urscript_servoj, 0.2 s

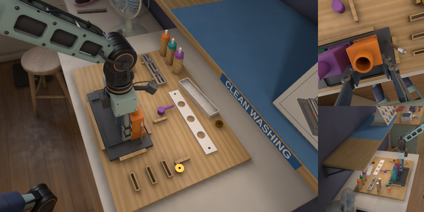R joints -1 21 -12 109 5 51 5, 476 -72 72, 0 0 -100, -33 -94 0, 50. Torso joints 307. Base. Camera 250 -398 671, 48 41 -78, 72 -69 8
servoj([-0.0157, 0.3676, -0.2089, 1.8938, 0.0936, 0.8897, 0.0951])
rq_move(163)
set_torso([0.307])
set_base([0.000, 0.000, 0.0000])

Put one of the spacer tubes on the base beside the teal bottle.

servoj([-0.0273, 0.3256, -0.2108, 1.8792, 0.0790, 0.9361, 0.1060])
set_base([0.000, 0.000, 0.0001])
